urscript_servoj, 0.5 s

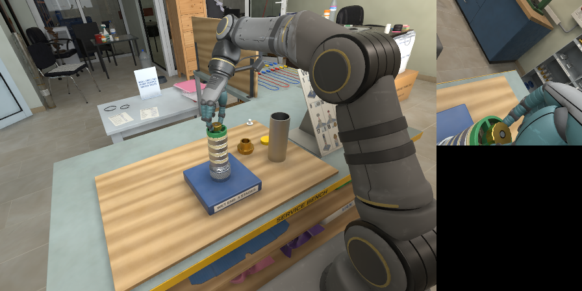R joints 10 26 10 68 30 101 -111, 460 67 999, 0 0 -100, -39 92 0, 14, tips 12 21 105, 13 58 105, 5 37 62. Torso joints 429. Base. Camera 7 295 1273, 74 -37 -56, -49 -87 -7
servoj([0.1787, 0.4483, 0.1820, 1.1867, 0.5162, 1.7690, -1.9403])
rq_move(211)
set_thumb([0.012, 0.021, 0.105])
set_index([0.013, 0.058, 0.105])
set_middle([0.005, 0.037, 0.062])
set_torso([0.429])
set_base([0.000, 0.000, 0.0000])

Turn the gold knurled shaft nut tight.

servoj([0.1815, 0.0833, 0.0989, 1.6636, 0.6294, 1.2094, -1.3694])
rq_move(255)
set_thumb([0.014, 0.041, 0.099])
set_index([0.015, 0.040, 0.099])
set_middle([0.005, 0.037, 0.060])
set_base([0.000, 0.000, -0.0001])
